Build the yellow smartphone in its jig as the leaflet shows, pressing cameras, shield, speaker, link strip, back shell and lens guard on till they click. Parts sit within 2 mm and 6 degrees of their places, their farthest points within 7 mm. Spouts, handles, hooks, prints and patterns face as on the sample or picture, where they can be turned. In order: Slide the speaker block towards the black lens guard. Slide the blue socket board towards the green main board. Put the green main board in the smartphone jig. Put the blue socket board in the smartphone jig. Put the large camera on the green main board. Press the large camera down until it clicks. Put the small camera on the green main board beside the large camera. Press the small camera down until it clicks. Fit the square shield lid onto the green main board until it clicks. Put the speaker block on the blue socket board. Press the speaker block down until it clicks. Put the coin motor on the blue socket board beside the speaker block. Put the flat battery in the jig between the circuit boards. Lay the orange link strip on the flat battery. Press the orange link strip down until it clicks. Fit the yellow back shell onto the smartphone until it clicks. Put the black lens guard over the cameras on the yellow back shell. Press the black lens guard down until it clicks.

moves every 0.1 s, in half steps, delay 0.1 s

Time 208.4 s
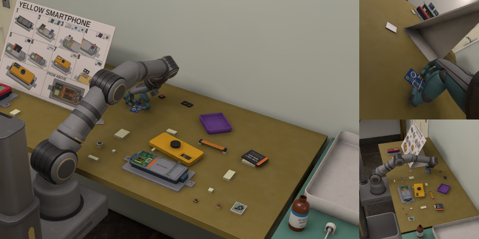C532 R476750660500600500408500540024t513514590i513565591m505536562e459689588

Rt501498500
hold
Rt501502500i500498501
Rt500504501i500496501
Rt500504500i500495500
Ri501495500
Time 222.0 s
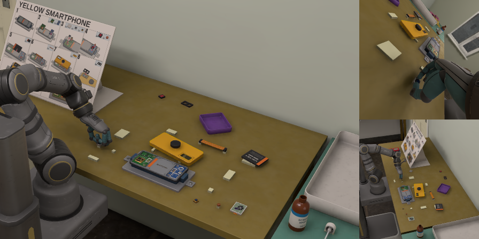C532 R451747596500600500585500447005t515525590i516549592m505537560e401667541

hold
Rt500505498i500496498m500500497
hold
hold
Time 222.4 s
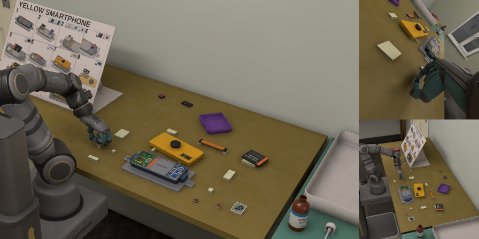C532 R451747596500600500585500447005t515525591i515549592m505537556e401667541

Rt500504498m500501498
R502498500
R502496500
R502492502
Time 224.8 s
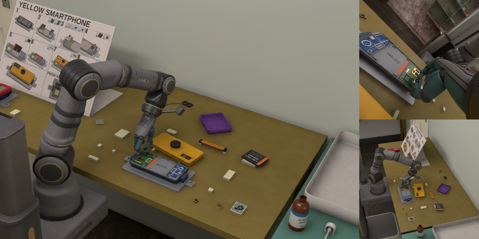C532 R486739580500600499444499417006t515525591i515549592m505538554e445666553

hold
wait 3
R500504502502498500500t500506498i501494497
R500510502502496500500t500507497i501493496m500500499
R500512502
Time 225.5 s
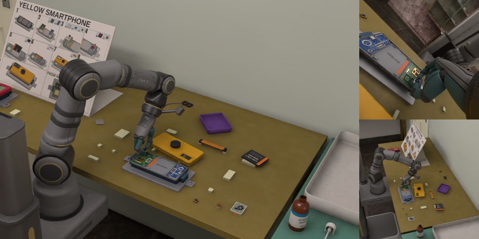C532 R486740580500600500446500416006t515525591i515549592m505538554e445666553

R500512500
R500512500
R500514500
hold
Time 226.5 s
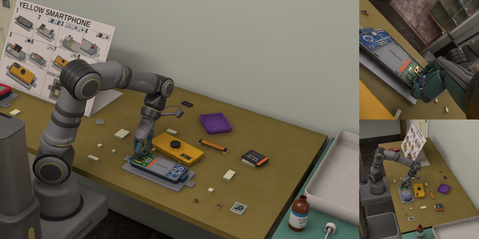C532 R486742580500600500446500416006t514525591i515549592m505538553e446666553

Rt500497500i500503500
Rt500498500i499505500m500499503
Rt500500499m500500505
R502498500t500501500m500500505
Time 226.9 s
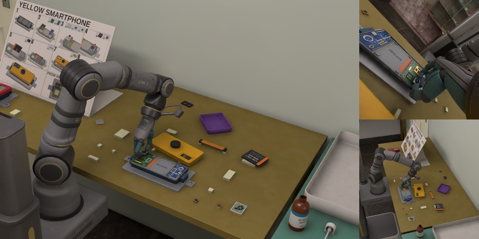C532 R486742580500600500446500416010t514523591i515553592m505537555e446666553

R502492500m500500505
R500486500m500499504
R499486496496500503500
R497490492491500505500m500500502
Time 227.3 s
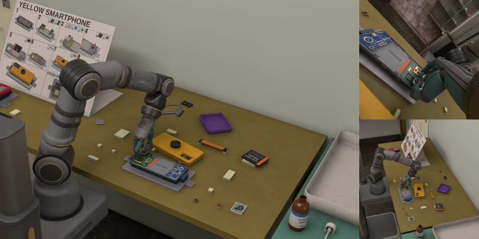C532 R486741580500600500446500416010t514524591i514555592m505536561e445665553

R496496486483500510500
R494500485482500513500
R496504486485500510500
R497506492
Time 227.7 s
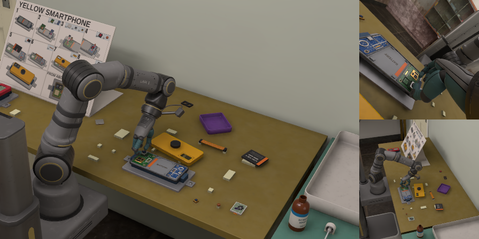C532 R485740577494599491447489416010t514524591i514555592m505537562e449667554

R500512498496500503500
R500516500
hold
R500512500
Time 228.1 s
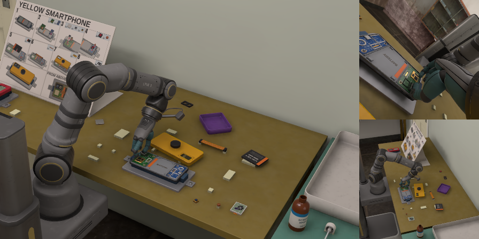C532 R484741577493599489447486416008t514525589i514555592m505537562e450667554

hold
Rt500498503
hold
Rt501497504
R500514500t501496504
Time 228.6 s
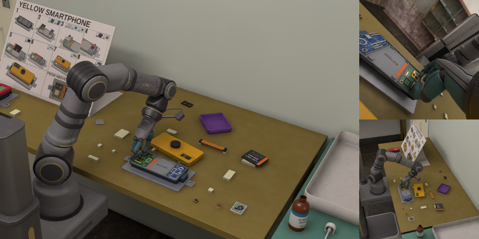C532 R484741577493599489447487416008t514526588i514555592m505537562e450667554

R500518500t501495505
hold
hold
R514496484500488502500t501492506i500501500
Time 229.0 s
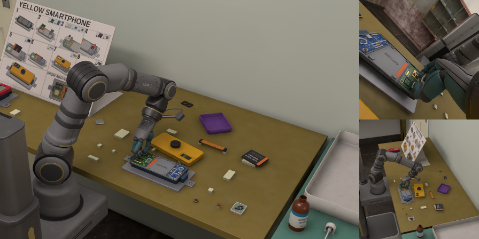C532 R484742577493599489447487416007t514526588i514555592m505537562e450667554

R530476468503474504500
R557472442506452503500t501492506
R576478423508434503500t500498501
R586490409510420503500t500503498
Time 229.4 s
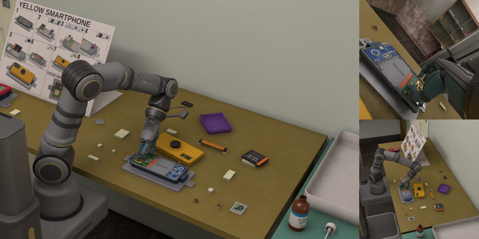C532 R493738568494599492470490405016t515518594i514556592m505537562e445665552

R592494406510416501500t500504497
R592498404510416499500t500503497
R592500404510416497500
R592506404508416497500
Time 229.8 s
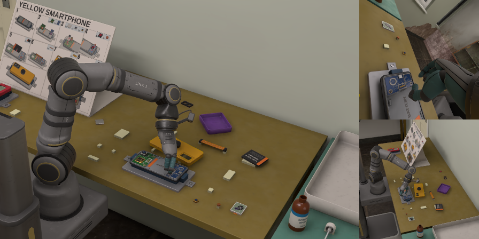C532 R510738551496600496521497402012t515522591i514556592m505537562e436663550

R590512409508418497500
R578522423505430495500
R560528439505446495500
R536522465503468495500
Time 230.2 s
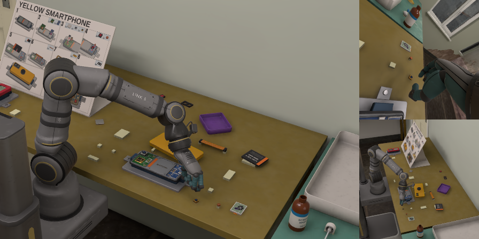C532 R524741536499600499561500421012t515522591i514556592m505537562e435663548

R516512484
R504502497500496498500
hold
hold
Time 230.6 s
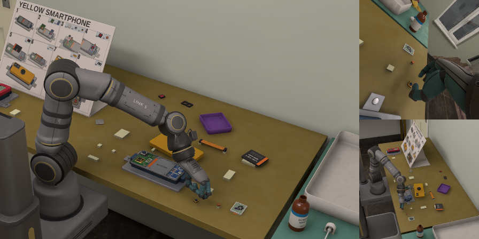C532 R526743534500600500567500425012t515522591i514556592m505537562e435663547

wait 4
R502518502500504500500
R502536502500506500500
R502538502500506500500
R502528500
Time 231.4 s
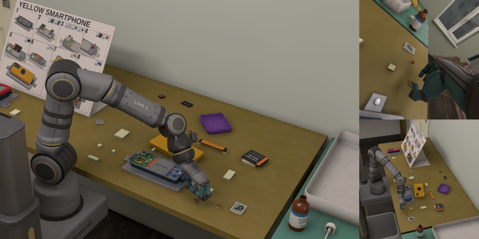C532 R526747535500600500565500424012t515522591i514556592m505537562e438663546

R500514500
R500508500
hold
hold
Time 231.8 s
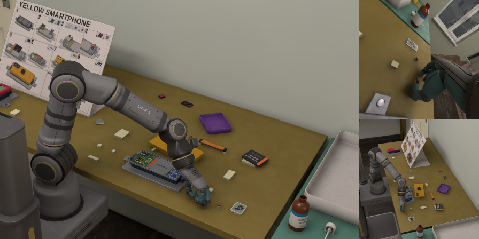C532 R526749534500600500564500423012t515522591i514556592m505537562e439664546

R500500502
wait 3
Rt499502500i500497500
Rt500504500i501495500
Ri501495500
Rt500503500i500495500
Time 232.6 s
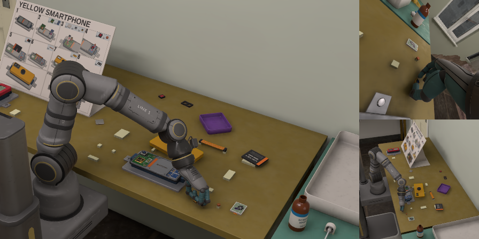C532 R526749534500600500564500423007t515525591i515552592m505537562e439664546

Rt500502500i500495500
Rt500502500i500495500
Rt500502500i501495500
Rt500498500i500499500
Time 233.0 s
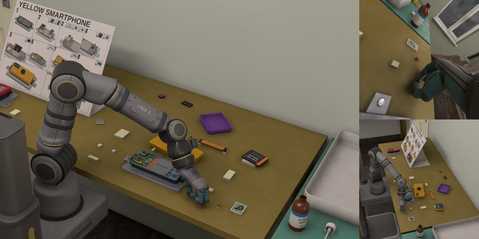C532 R526749534500600500564500423002t515527591i515547592m505537562e439664546

Rt500501498i500498498m500500499
Rt501503497i501497497m500500497
Rt501503498
Rt501504499i501496498m500500497
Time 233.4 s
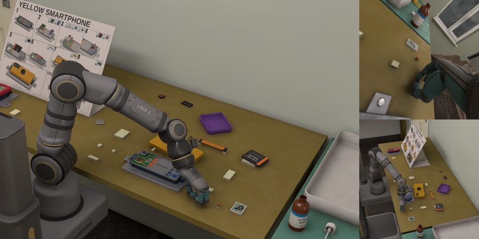C532 R526749534500600500564500423003t515526590i516547591m506537560e439664546

Rt500504499m500500497
hold
Rm500500497
hold
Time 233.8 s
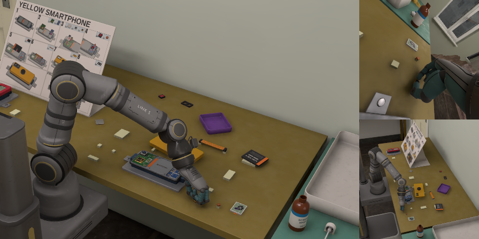C532 R526749534500600500564500423003t515526590i516547591m506537556e439664546

hold
Rm500501498
R502498502
R502494502
R500492500
R500486500
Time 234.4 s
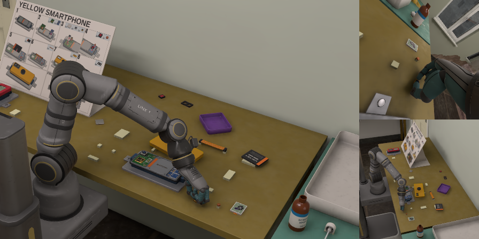C532 R526749535500600500564500423003t515526590i516546591m506538554e439664546

R498482500
R495470507500506500500
R486460518500514500500
R468454543500534500500
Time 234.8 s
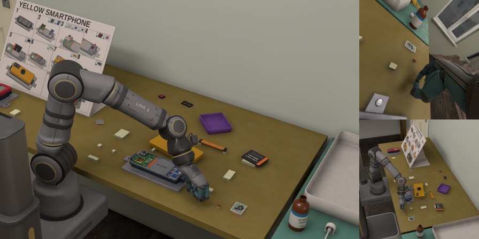C532 R525745535500600500562500422003t515526590i516546591m506538554e436663547

R447456568500556500500
R427464587500572500500
R420474596500580502500
R415486601500584502500
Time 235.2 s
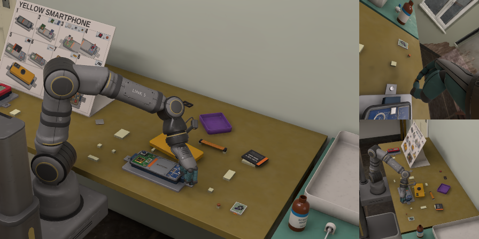C532 R515737547501600500532500405003t515526590i516546591m506538554e434663550

R415494603500586502500e545508504
R415502603500588502500e551512503
R417508598500586502500
R428516589500574502500
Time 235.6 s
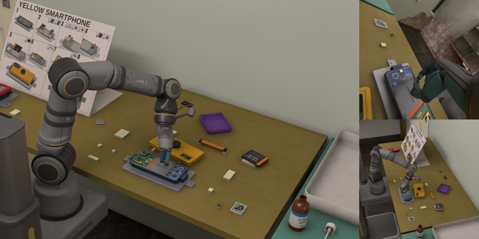C532 R500736566501600500479501402003t515526590i516546591m506538554e442664551

R441520571500558502500
R466516543500536502500
hold
R497502505500506502500
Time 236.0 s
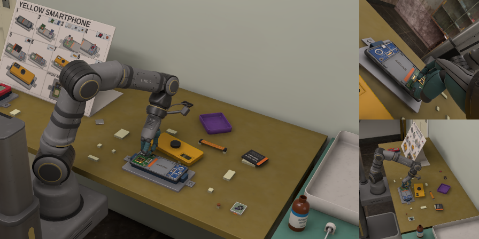C532 R490739577501600500448500415003t515526590i516546591m506538554e446666552

hold
hold
hold
hold
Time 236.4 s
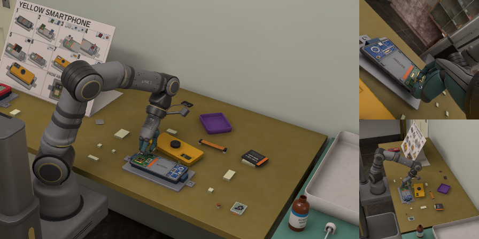C532 R490739577500600500447500415003t515526590i516546591m506538554e447666552

hold
R502506500t501506498i501495498
R502512500t501507497i501494497
R502514500m500500499
R502512500t501507497i501493497
R500512500
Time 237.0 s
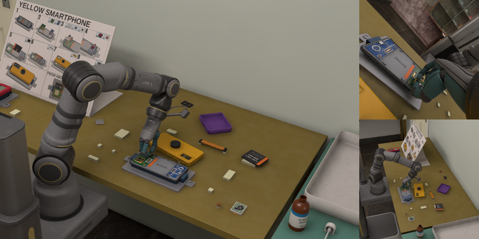C532 R490741577500600500447500415003t515527590i516546592m506538553e448666552

R500512500
R500510500
hold
hold
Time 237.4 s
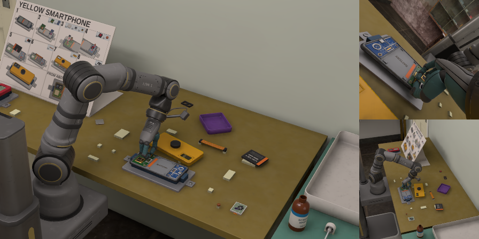C532 R490742577500600500447500415003t516526590i517546592m506538553e448666552

hold
R502504500t500504499i499497499
R502500500t500500501i500499500
Rt500499500i500501500
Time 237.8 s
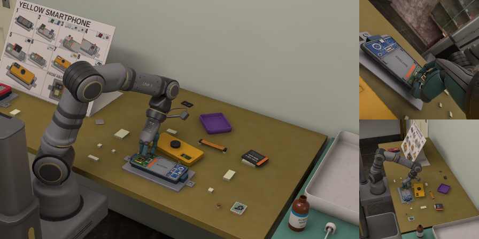C532 R490742577500600500447500415003t515526590i517546592m506538553e448666552

R500500502t500498500i500502500
Rt500497500i500503500
Ri500504500
Rt499500500i499505500m500499504
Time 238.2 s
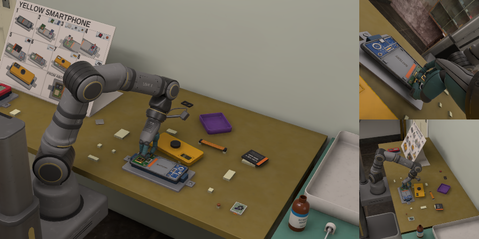C532 R490742577500600500447500415007t515523590i517549592m506538553e448667552

R502498500t500502500m500500505
R502492500i498503500m500500505
R500486500t500502500m500500505
R500486498496500503500m500499504
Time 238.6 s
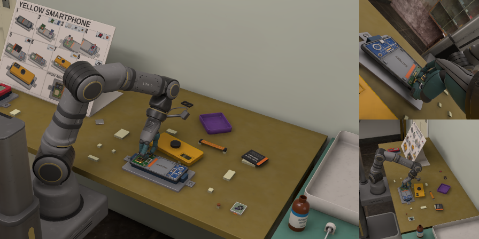C532 R490741577500600500447500415007t515525590i515553592m506537559e447666552

R497490494493500505500m500499503
R497496490485500510500
R496500488482500513500
R497504492483500510500
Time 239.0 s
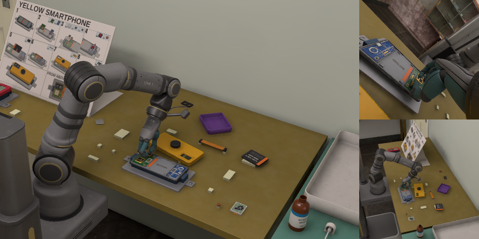C532 R489740575495600492447491416006t515526590i515553592m506536562e450667553

R499508494
R498512498
R500516500
hold
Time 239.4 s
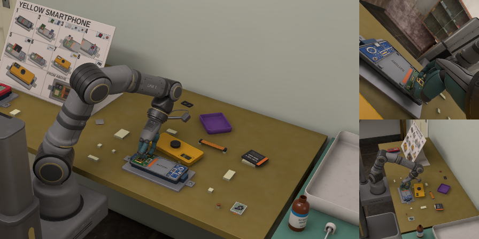C532 R489741574493599488447486416005t515527589i515553592m506536562e452668554

R500512500
hold
Rt500497503
Rt500497504
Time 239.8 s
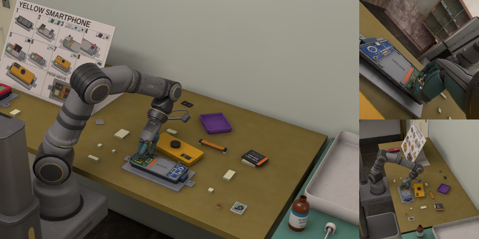C532 R489742574493599489447487416004t515528588i515553592m506536562e452668554

R500510500t500496505
R500514502
R500520502t500495505
hold
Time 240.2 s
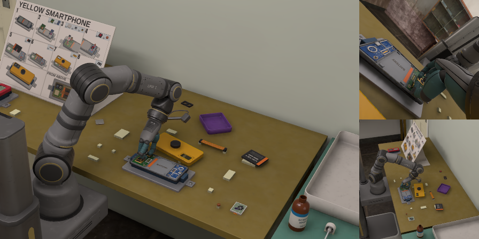C532 R489742575493599489447487416003t515529588i515553592m506536562e452668554

R500518500t500493506
hold
Rt500492507
Rt500491507
R498514500498498502500t499486508i499503500
R493496509501488504500t499480508i499509500
R485480520503474504500t498476506i499509500
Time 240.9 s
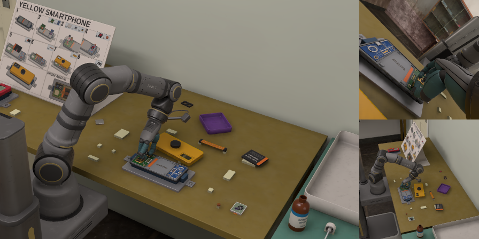C532 R489741575493599489449487415008t515526590i514557592m506536562e452668554

R470478543505452505500t497476504
R458484558507434505500t499491499
R449490570509422507500t500505497
R447494570509418507500t501510497
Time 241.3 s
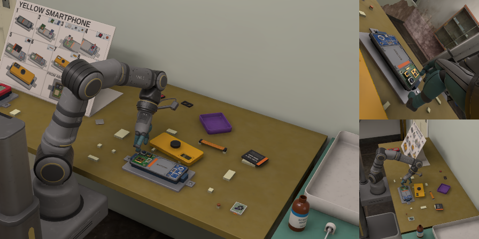C532 R482738584494599491484490402029t513508593i514563592m506536562e444666556

R447496570509418505500
R447496570509418505500
R447496570508418503500t500502499
R449498570508418503500
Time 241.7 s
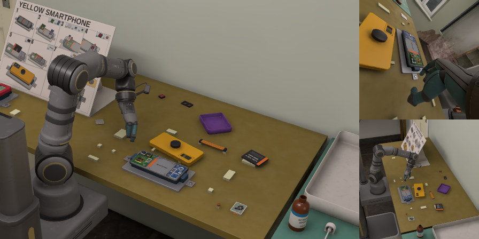C532 R472737597495600493536495407022t514515591i514563592m506536562e435664557

R449500570508418503500
R449500570508418503500
R447500570508418503500
R449502570508420501500
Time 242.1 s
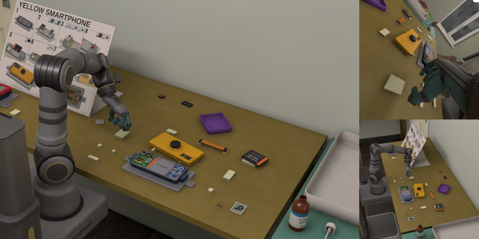C532 R462737610497600496578500437021t513516591i514563592m506536562e426663555

R449504570508420501500
R449508570508418501500e455500484
R447510570508418499500e460502485
R451514567508420499500
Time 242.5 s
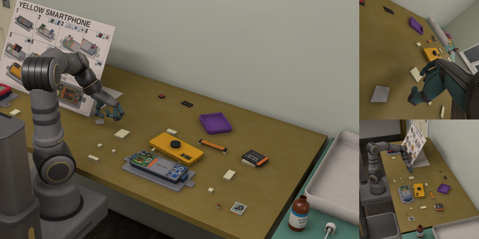C532 R453739623498600499599502484021t513516591i514563592m506536562e418663552

R456522559506430499500
R466526547504444499500
R480520529504466499500
hold
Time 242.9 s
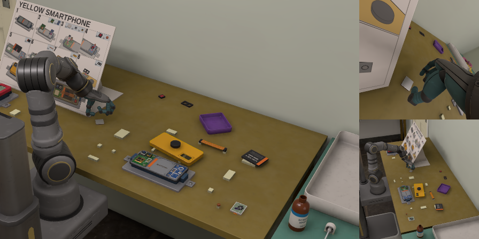C532 R446743632499600501598501522021t513516591i514563592m506536562e418663552

hold
hold
hold
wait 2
R504518501498500500500
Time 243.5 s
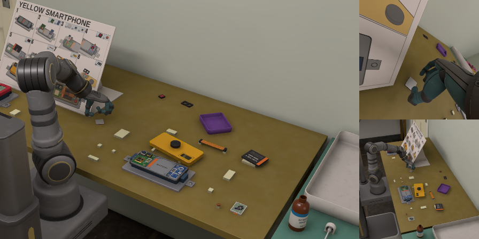C532 R445743632499600502597500523021t513516591i514563592m506536562e417663552

R506534501496500499500
R504538501
R502526502
R502514500
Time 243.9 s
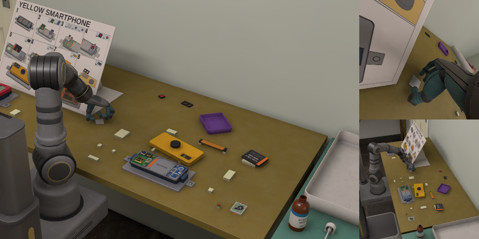C532 R446749633500600500597500523021t513516591i514563592m506536562e425663556

R502508500
hold
hold
hold
